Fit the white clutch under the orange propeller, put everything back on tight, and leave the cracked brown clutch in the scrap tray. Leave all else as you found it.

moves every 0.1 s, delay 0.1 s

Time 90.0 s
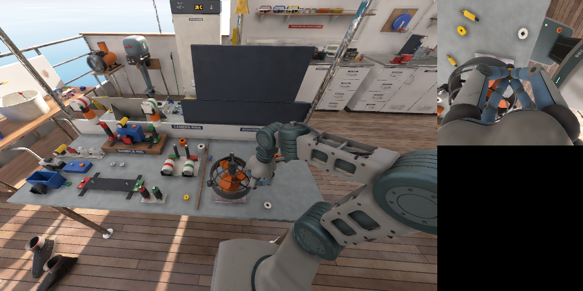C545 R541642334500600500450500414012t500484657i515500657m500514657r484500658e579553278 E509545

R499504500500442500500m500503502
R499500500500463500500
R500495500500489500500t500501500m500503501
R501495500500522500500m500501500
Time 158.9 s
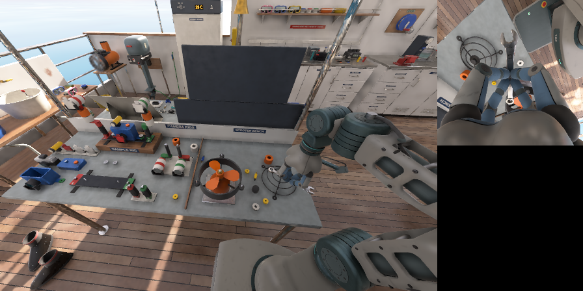C545 R569622325500600500401500485009t500486655i514500655m500514655r486500655e589554256 E509545

R500495500500506500500 B500500500
R498491501500515500500
R492493505500531500500
R484499510500545500500
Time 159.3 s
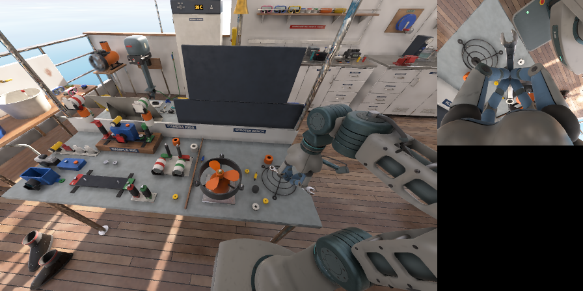C545 R568620326500600500400500495009t500486655i514500655m500514655r486500655e589554256 E509545

R473506517500554500500
R463511522500558500500
R456515526500560500500
R453517527500560501500
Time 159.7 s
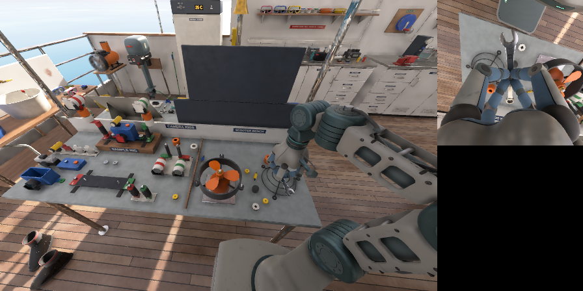C545 R558622332501600500423500564009t500486655i514500655m500514655r486500655e586553266 E509545

R452518528500560501500
R454519527500560501500
R459521525501560500500
R466521521501560500500
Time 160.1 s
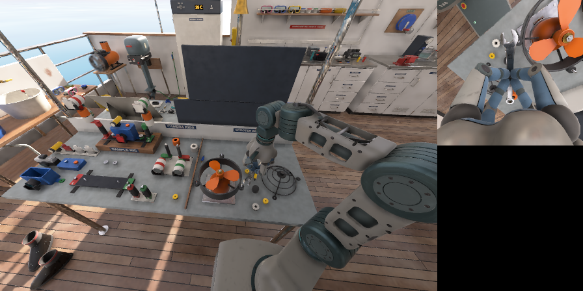C545 R538629343501600499500501600009t500486655i514500655m500514655r486500655e576553283 E509545

R477519514501555501500
R487518508501546501500
R495518503501527501500
R499517500501510501500e500504503
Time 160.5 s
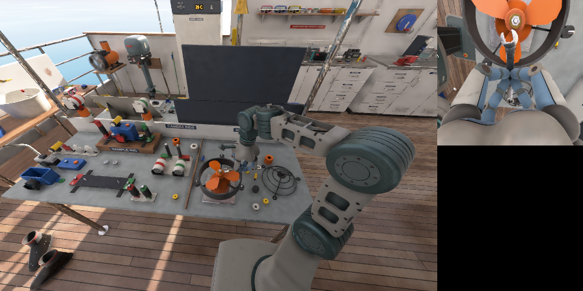C545 R527638350501600499571500570009t500486655i514500655m500514655r486500655e568554293 E509545

R500510499
R501503499
hold
hold
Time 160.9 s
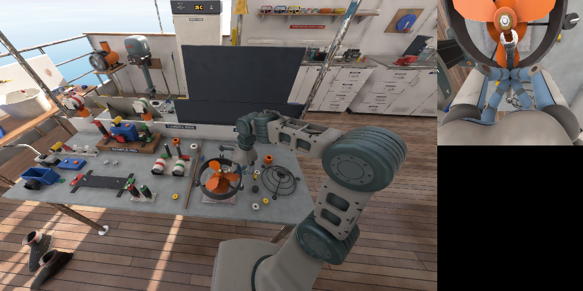C545 R527643350500600500577500564009t500486655i514500655m500514655r486500655e567555294 E509545

R500499493500508500500
R498499487499515500500
R497499484499519500500
R496500484500519500500
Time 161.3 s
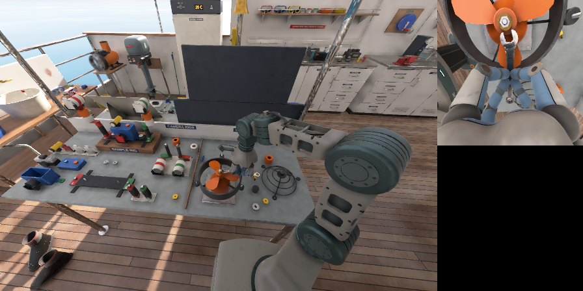C545 R526643347500600500584500555009t500486655i514500655m500514655r486500655e568555293 E509545

R495500484500519500500
R495499485500517500500
R495499492500511500500
R494500499
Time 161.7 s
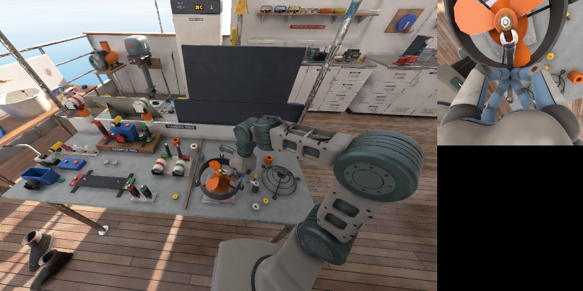C545 R525643340500600500595500530009t500486655i514500655m500514655r486500655e570554289 E509545

R494500500499502500500
R494500496499505500500
R493500490500512500500
R490500487500519500500
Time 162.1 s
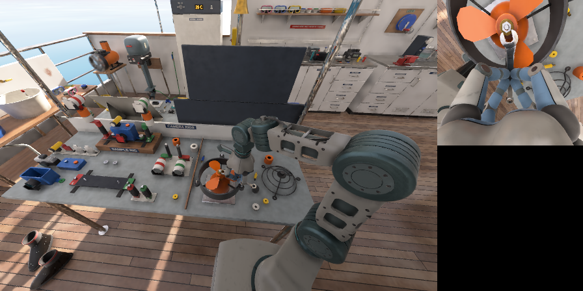C545 R522643339500600499597500523009t500486655i514500655m500514655r486500655e569554290 E509545

R488500488500521500500
R488499491500518500500
R490499496500510500500
R493500501
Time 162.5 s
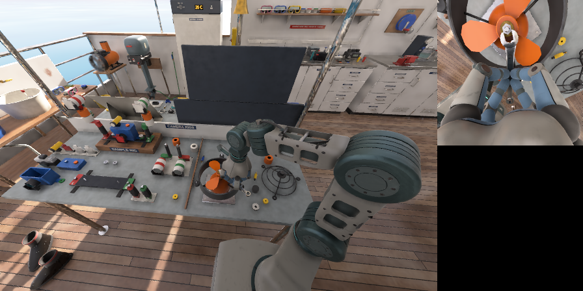C545 R518643335500600500600500495009t500486655i514500655m500514655r486500655e568554289 E509545

R495500504
R496499504
hold
R500500500500500500500
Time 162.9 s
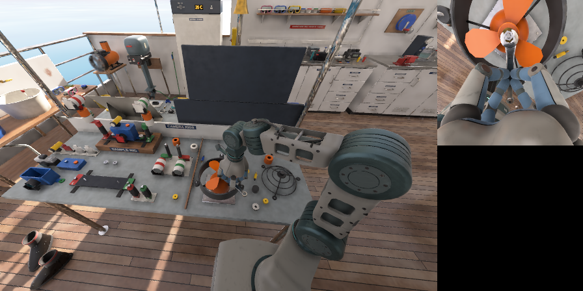C545 R515643336500600500600500492009t500486655i514500655m500514655r486500655e566554290 E509545

hold
hold
R503500503500494500500
R506500506500488500500
R507500508500483500500
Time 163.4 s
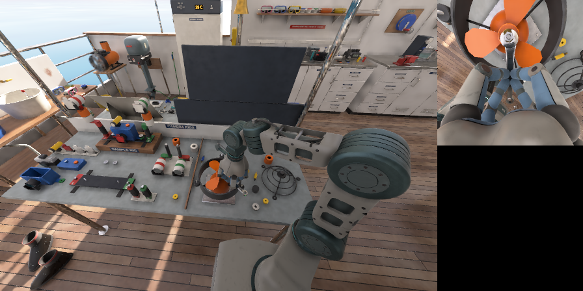C545 R516643337500600500600500498009t500486655i514500655m500513654r486500655e566554291 E509545

R508500511500481500500
R509500514500478500500
R509499516500475500500
R508499519500472500500
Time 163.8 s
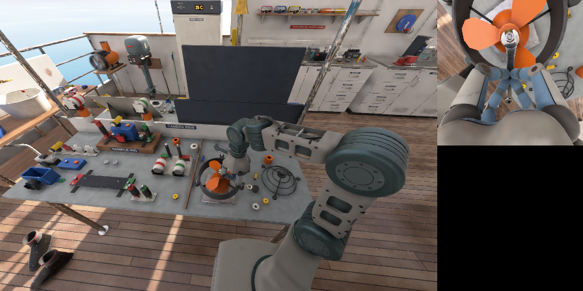C545 R519643341500600499597500524008t500486655i514500655m500513654r486500655e566554292 E509545

R506500521501469500500
R504500525501464501500
R501500528500460501500
R496499531500455500500
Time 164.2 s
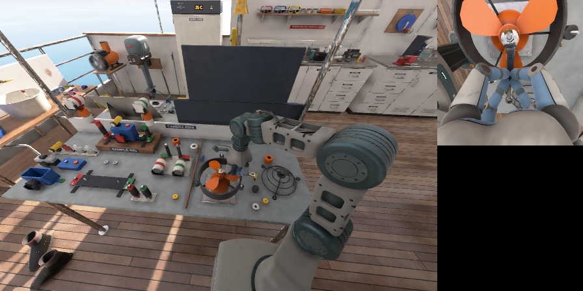C545 R521643350500600499574501567008t500486655i514500655m500513654r486500655e565555296 E509545

R490499533501451500500
R484499531501450500500e483512524
R478500528501450501500
R473500524501449501500
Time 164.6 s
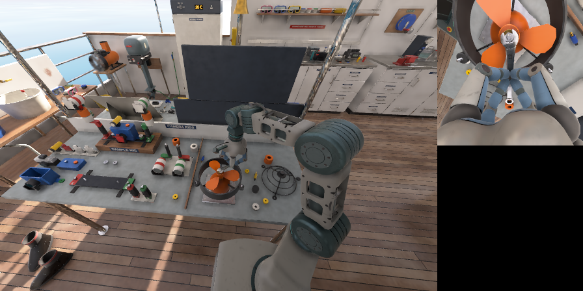C545 R517642362501600499512501599008t500486655i514500655m500513654r486500655e558558305 E509545

R469500519501449501500
R466499512501449500500
R464499506501449500500
R463499499501450501500
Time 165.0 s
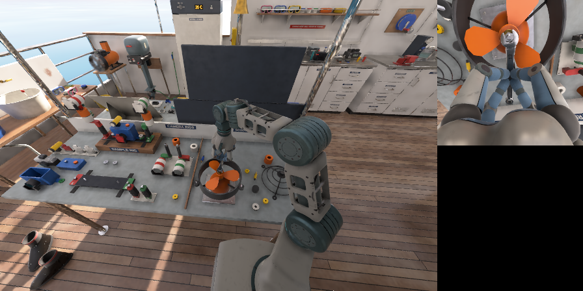C545 R504642369500600499441501580008t500486655i514500655m500513654r486500655e549562313 E509545

R464500492500450501500
R466499485500449500500
R469499480500449500500
R474500474500450500500
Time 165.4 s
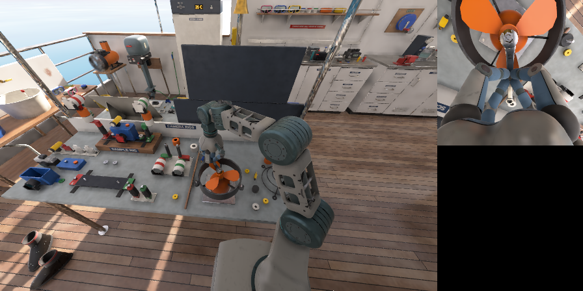C545 R491642365500600500402501518008t500486655i514500655m500513655r486500655e541564315 E509545

R479500470500450501500e496500489
R485499466500449501500
R491499464500449500500
R498500464500450500500
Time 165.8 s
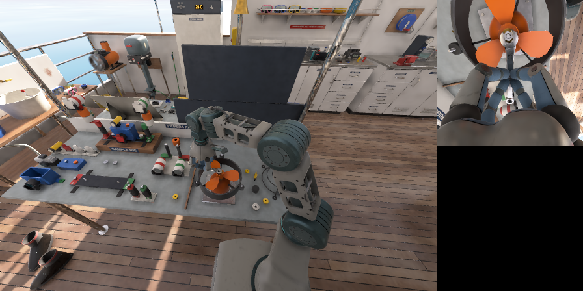C545 R483642353500600500416500446008t500486655i514500655m500513655r486500655e539564311 E509545

R505499464499450500500
R512499466499450500500
R517499469499451500500
R518499477500459500500
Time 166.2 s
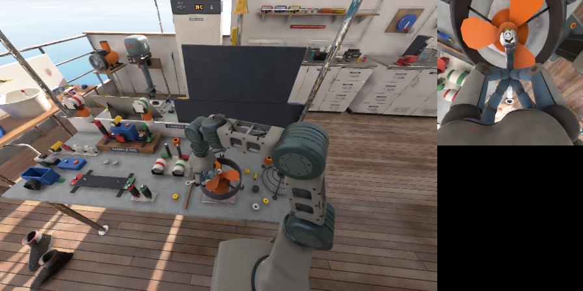C545 R486642339500600500476500403008t500486655i514500655m500513655r486500655e544560303 E509545

R516499485500469500500
R510500493500483499500
hold
hold
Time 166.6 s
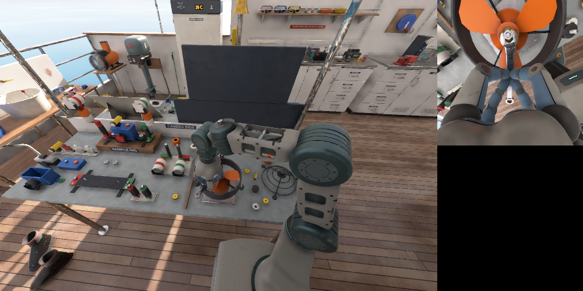C545 R491642334500600500514500401008t500486655i514500655m500513655r486500655e551557298 E509545

hold
R500499498
R499499496499501500500
R497499493
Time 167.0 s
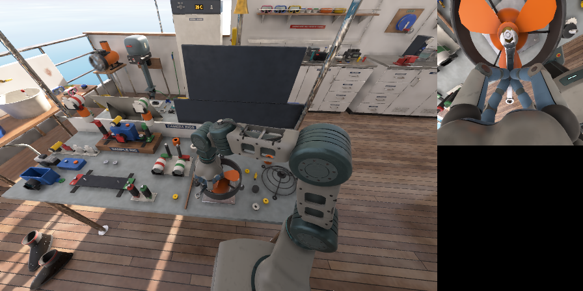C545 R491642333500600500514500401008t500486655i514500655m500513655r486500655e551557298 E509545

R497499492500501500500
R496498489
R496494490
R497486494
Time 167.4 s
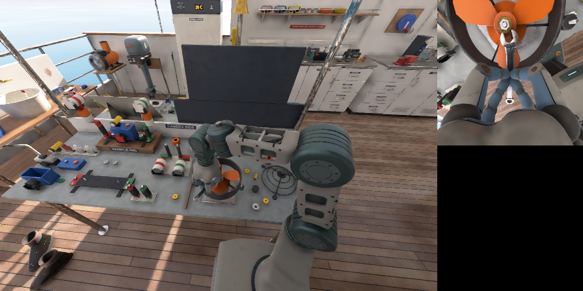C545 R489642330500600500513500401008t500486655i514500655m500513655r486500655e551557297 E509545

R498479502
R500478518
R500482535500499500500
R500488552
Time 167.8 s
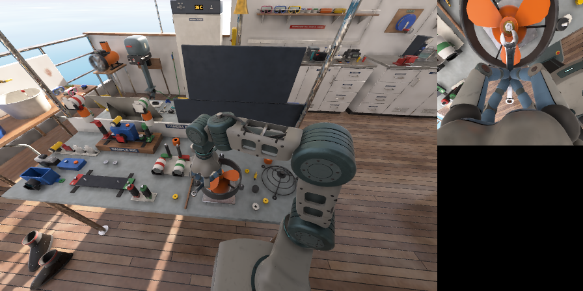C545 R489633334500600500513500401008t500486655i514500655m500513655r486500655e551556298 E509545

R500492562500499499500
R500494566500498500500e478516536
R500496567e479520539
R501498567
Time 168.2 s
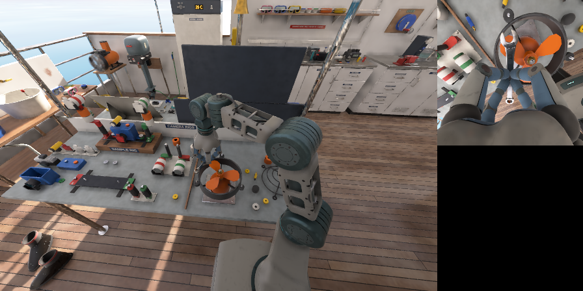C545 R489630359500600499516499401008t500486655i514500655m500513655r486500655e543561309 E509545

R499499566501499500500
R498501561e476527541
R499503554501499500500
R500506542
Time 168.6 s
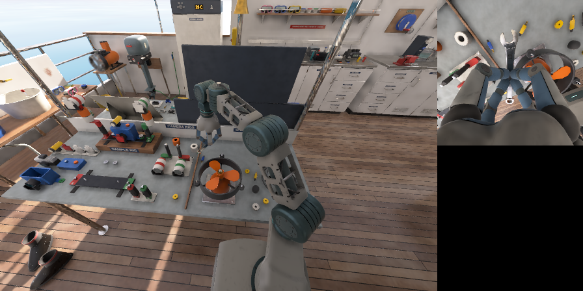C545 R489630386501600499517499401008t500486655i514500655m500513655r486500655e533571328 E509545

R499508530500499500500
R499512519
R500517511501499501500
R500522505e509518507
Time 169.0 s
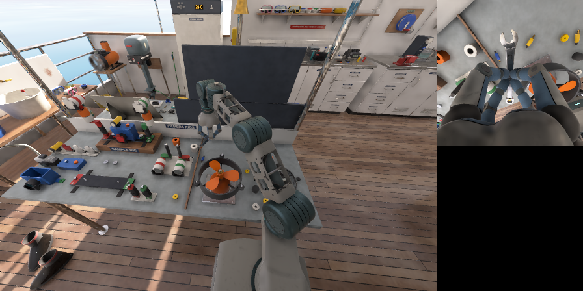C545 R488635398501600499518499402008t500486655i514500655m500513655r486500655e526578337 E509545

R500525501e510527506
R501536500
R499547499
R499557499e504533498
